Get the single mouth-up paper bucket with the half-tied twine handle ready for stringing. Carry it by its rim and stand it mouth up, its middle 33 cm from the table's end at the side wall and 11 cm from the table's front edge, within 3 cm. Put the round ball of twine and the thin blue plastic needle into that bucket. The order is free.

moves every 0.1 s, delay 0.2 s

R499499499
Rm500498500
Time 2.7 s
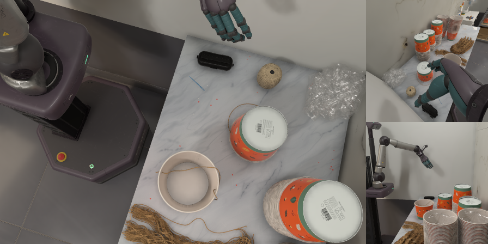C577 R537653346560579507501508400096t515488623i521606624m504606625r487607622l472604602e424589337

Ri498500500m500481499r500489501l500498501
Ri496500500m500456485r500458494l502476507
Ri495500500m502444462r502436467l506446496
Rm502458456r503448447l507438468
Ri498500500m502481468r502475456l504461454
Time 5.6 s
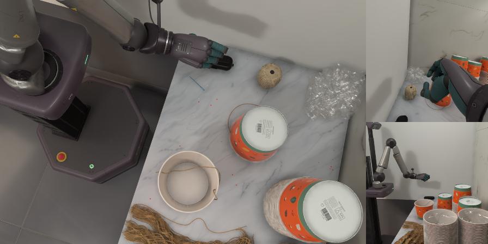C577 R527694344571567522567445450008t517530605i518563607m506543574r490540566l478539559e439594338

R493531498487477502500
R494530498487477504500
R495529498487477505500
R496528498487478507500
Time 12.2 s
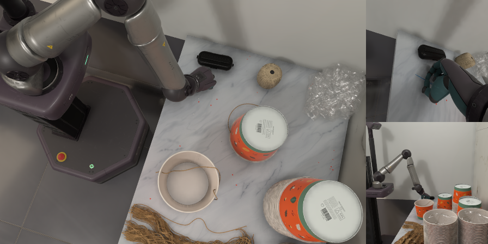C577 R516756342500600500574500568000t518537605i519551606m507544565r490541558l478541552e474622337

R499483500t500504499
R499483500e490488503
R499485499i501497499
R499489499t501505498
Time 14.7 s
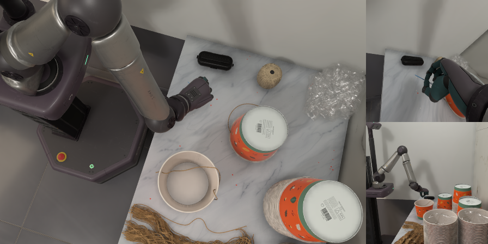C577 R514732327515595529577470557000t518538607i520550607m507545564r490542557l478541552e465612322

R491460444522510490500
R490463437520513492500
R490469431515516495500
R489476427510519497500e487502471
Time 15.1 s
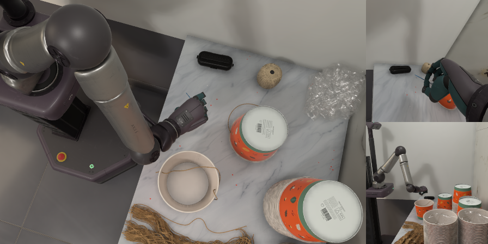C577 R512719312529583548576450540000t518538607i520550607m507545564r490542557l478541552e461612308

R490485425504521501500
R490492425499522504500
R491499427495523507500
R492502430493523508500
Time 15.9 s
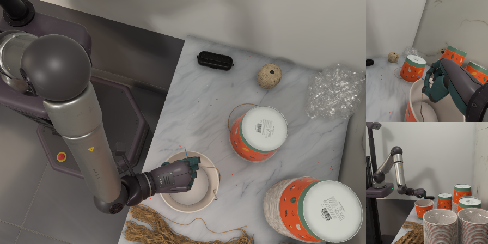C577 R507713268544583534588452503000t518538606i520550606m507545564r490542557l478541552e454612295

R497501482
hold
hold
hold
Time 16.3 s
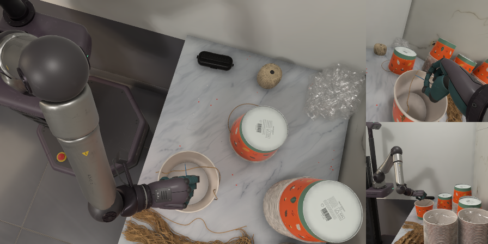C577 R506714258543586526590457494000t518538606i520550606m507545564r490542557l478541552e453611294

Rt501506497i499498500
hold
hold
hold
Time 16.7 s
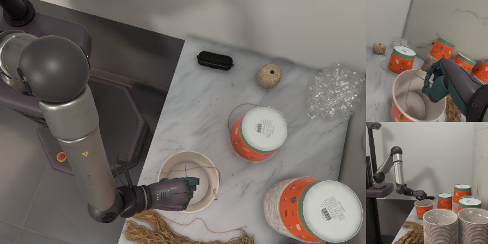C577 R506714258543587525590457494000t518538607i520550607m507545564r490542557l478541552e453611294

hold
R500500501
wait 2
R500505501498500503500
R500511501497501508500
R500520501495501514500
R501526501493501519500
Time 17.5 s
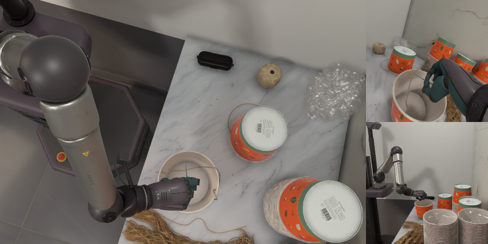C577 R506714258543587525590457494000t518538607i519550607m507545564r490542557l478541552e453611294

R501531501492501522500
R501534502491501524500
R501537502491501525500
R501540503490501525500
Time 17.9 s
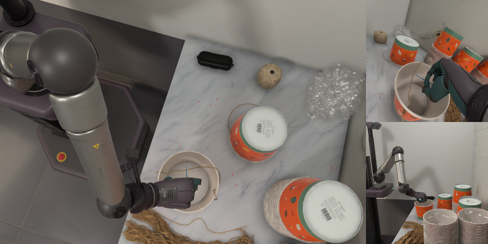C577 R506722258528594520596473495000t518538607i519550607m507545564r490542557l478541552e457612298

R500544503490501526500
R499548504490501525500
R498548504491501523500
R498546504493501519500
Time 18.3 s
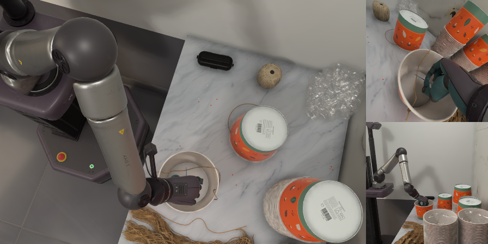C577 R505734258502599511600499496000t518538607i519550607m507545564r490542557l478541552e464616305

R498538503495501513500
R498530502497501508500t500505497i500497498
R498518501
hold
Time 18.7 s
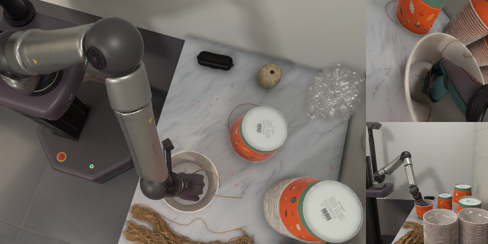C577 R504748259480598504598521494000t518538607i519550607m507545564r490542557l478541552e473625310

R499503500i501497499
hold
hold
Ri500497499
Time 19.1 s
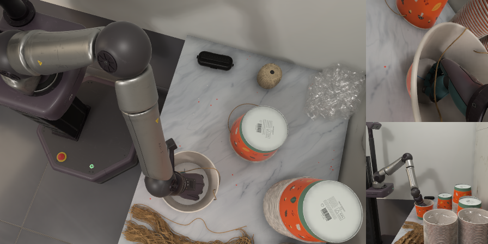C577 R504753259476597503597524493000t517538607i520550606m507545564r490542557l478541552e476628310

hold
Rt501505498
Rt500502499i500499500
R499498500t500499500i501500500
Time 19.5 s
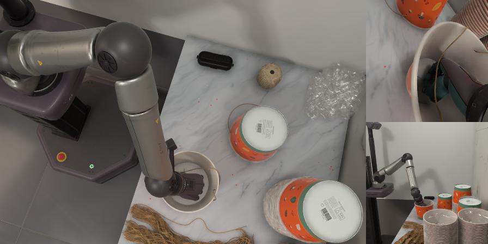C577 R504753259476597503597524493000t517538607i520550607m507545564r490542557l478541552e476628310

Rt500495499i500507500m500500502r500500501l500500501
R499497500t500492501i499512501m500499505r500500502l500500503
R500492500501499498500t500495500m500500506r500498506l500499503
R500484499502499495500i498507501m500500506r500499505l500500503
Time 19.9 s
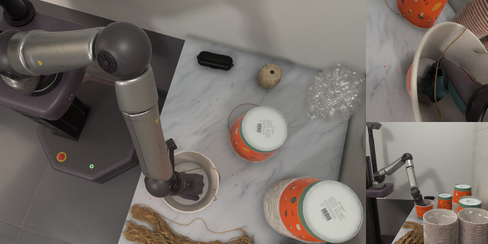C577 R504753259476597503597524493000t517537607i520551607m507545565r490542558l478541552e475628310

R501470498504498491500m500500505l500500502
R501455497506497487500r500500502l500500502
R501445496507499484500r500500502
R500442496508503481500m500500501r500500502l500500501
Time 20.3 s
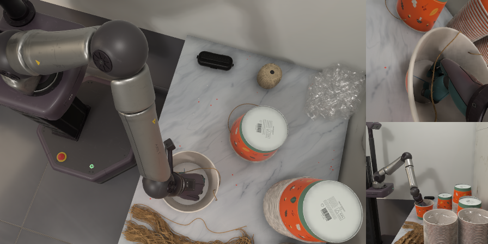C577 R504749259480598504598520494007t517532607i518562608m507544572r490541563l478541556e474625309

R499447496508509480500r500500502l500500501
R498454497508513480500l501499502
R498460498508516480500
R498463498508517481500e477480499
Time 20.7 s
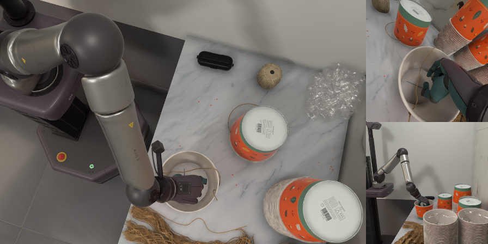C577 R505733258498599511600503494007t517532607i518563608m507544574r490541565l478541558e464615307

R498464498508518481500
R497465499508518481500
R497466499507518482500
R497468499507517482500
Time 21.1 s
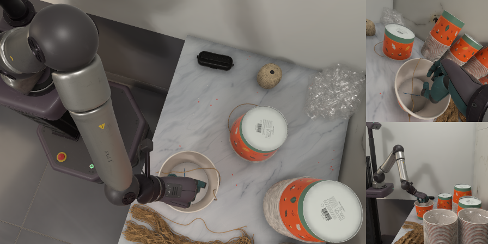C577 R506721258521596517596483476007t517532607i518563608m507544574r490540566l479539559e456608306

R498473499506514485500
R498479499505511488500
R498487500503507493500
R499492500
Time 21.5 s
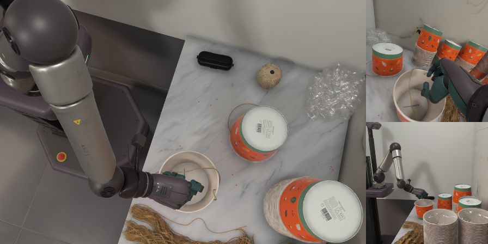C577 R506711258542589518585469458007t517532607i518563608m507544574r490540566l479539559e450603307

hold
hold
hold
R499500500500500499500
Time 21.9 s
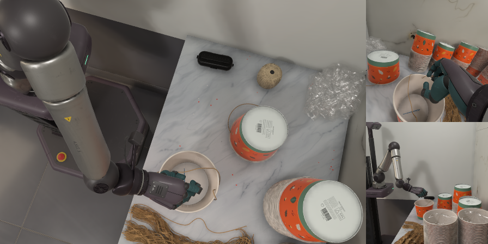C577 R506707257548586518580465452007t517532607i518563608m507544574r490540566l479539559e448602307

Ri500500501
Rt501496505i499506508m499501505r500499502
Rt501482515i497520516m498508528r500497515l501497508
Rt501470518i499533515m497534547r498515543l500503531
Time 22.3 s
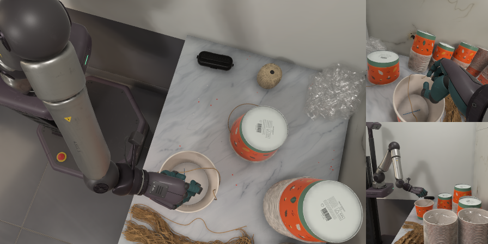C577 R506707257549585518580464452007t517532607i518563608m507544574r490540566l479539559e448602307

Rt498464511i503532508m497558543r496553553l496529547
Rt499474502i504522500m497554523r496568537l492561536
Rt497486498i505510498m501531505r499553512l493560513
Rt498494498m501512500r501520499l497534497
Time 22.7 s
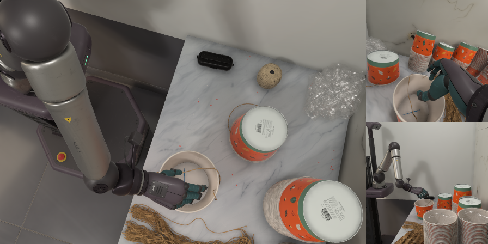C577 R506707257549585518580464452066t518503625i516596626m503573620r488553609l479542591e448602307

Rr501507499l500512495
Rl500506497
Rt500499500
hold
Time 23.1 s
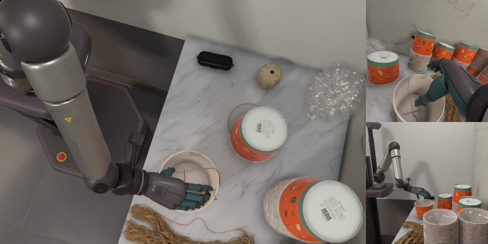C577 R506707257549585518580464452096t515489623i521605624m504606626r488604622l472600605e448602307

hold
hold
R499499497503503500500t500502501i500497501m500498500r500497500l500498501
R500499492507506501500t500512502i500483502m500488500r500488500l500491505
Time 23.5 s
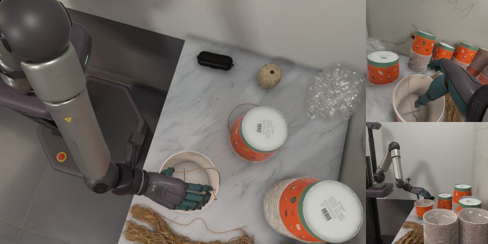C577 R506707257549585518580464452096t515488623i521606624m504606626r487607622l472604602e448602307

R501499486511511501500t500511501l500492504
R502499481515514501500t500514500i500487500m500489499r500489500l500494503
R502500478518516501500t500510500i500490500m500489500r500489500l501492503
R501500476519518502500t500512500i500490500m500488500r500488500l501493503
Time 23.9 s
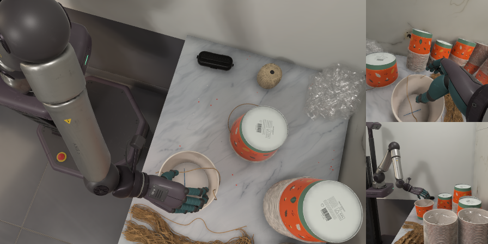C577 R507707255550584520577468444079t515498625i521590626m504595626r487596622l472596606e448602306

R501500475519518502500t500514500i500488500m500488500r500489500l501490502
R502499476519518502500t500512500i500496500m500488500r500488500l500487501
R502499476519518501500t500503500i500496500m500495500r500495500
R502499476520519501500t500502500m500495500r500495500l500497499
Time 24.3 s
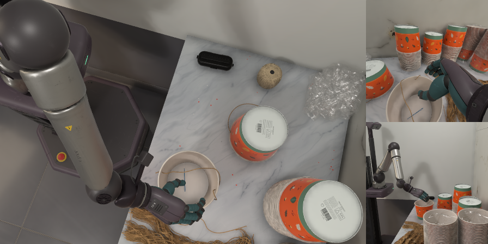C577 R507707248553580528565482426051t515513625i521578626m504582625r487582622l473586610e448603304

R501500476520519501500t500499500m500499500l500498500
R502502476519518502500t500506499i500496499m500498499l500499500
R502514481517516502500t500501500i500499500m500499500
R504528487513513501500t500505500i500497500m500498500e518518486
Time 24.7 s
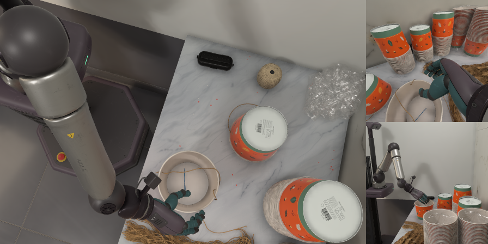C577 R508707241558574533549500413044t515516625i521575626m504576625r488576622l473579609e447604302

R504539495509508501500t500499500i500502500m500500501
R504545500i500501500
R504540503m500501500
R503533503500501500500
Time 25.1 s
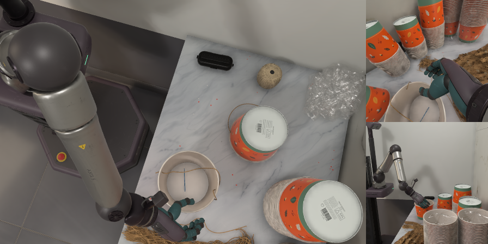C577 R510715237562570536538514408040t515519624i521574625m504575626r488576622l473578609e451608297

R502520502
hold
hold
R499501501
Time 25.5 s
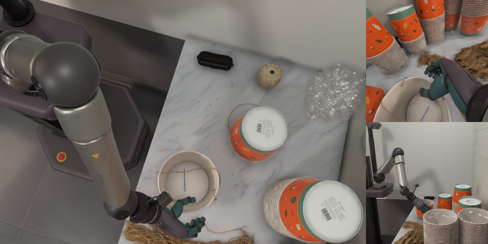C577 R511725237562570536537514408042t515518624i521575626m504575625r488576622l473578609e457615293

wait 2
Rt500505500i500495500m500495500r500494500l500496500
hold
Ri500494500m500495500r500494500l500496500
Rt500504500i500494500m500495500r500494500l500496500
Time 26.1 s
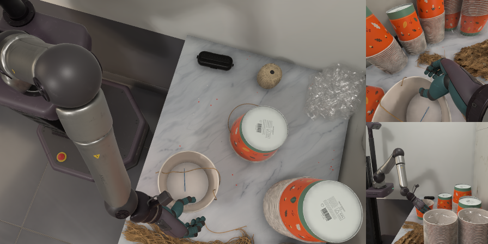C577 R511726238562570536537514408041t515519624i521574626m504575625r487575622l473577609e457615293

Ri500494500m500495500r500494500l500495500
Rt500503500i500494500m500495500r500494500l500495500
Rt500504500i500494500m500495500r500494500l500495500
Ri500494500m500495500r500494500l500495500
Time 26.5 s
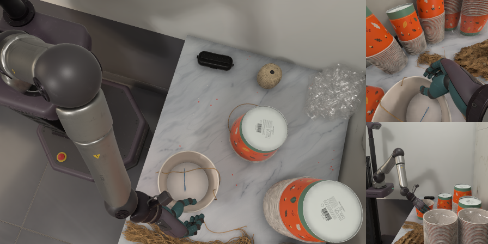C577 R511726238562570535537514408028t515524624i521566626m504568625r488566622l472571609e457615293

Rt500504500i500494500m500495500r500494500l500495500
Rt500504500i500494500m500494500r500494500l500494500
Rt500504500i500494500m500494500r500494500l500494500
Rt500504500i500494500m500494500r500494500l500494500
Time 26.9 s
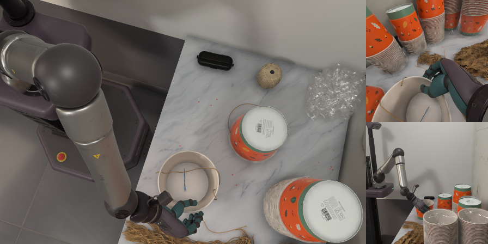C577 R511726238562570535537514408017t515528624i521559626m504561626r487559622l472565609e457615293

Rt500505500i500495499m500494499l500494500
Rt499505500m500494499l500494500
Rt499505500m500496500
Rt500505500
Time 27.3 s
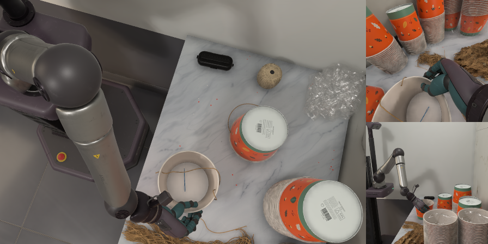C577 R511726238562570535537514408005t516533624i521552626m504554625r487552622l472557610e457615293

Rt500505500
Rt500503499r500496500l501495500
Rt501506498i499496499m500498499
Rt501510496i499494498m501496498
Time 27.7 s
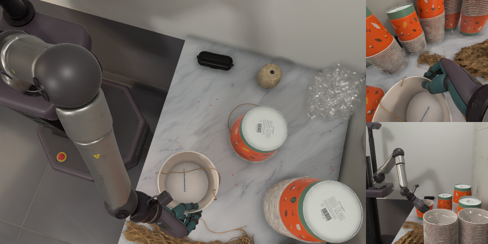C577 R511726238562570535537514408000t515537625i521551625m504551626r487551622l472553609e457615293

hold
Rt501511497i500493498m501495498
hold
Rm500496498
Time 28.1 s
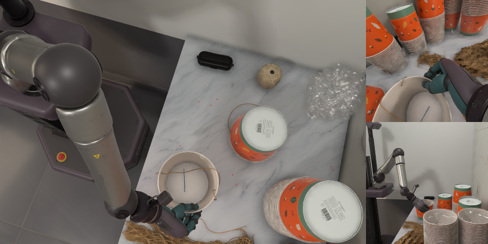C577 R511726238562570535537514408000t515539624i521550625m504550625r487548622l473549610e457615293

Ri499494497
R499495501t500509496i499496498
R499487501t500508497m500497498
R499479508t500507497
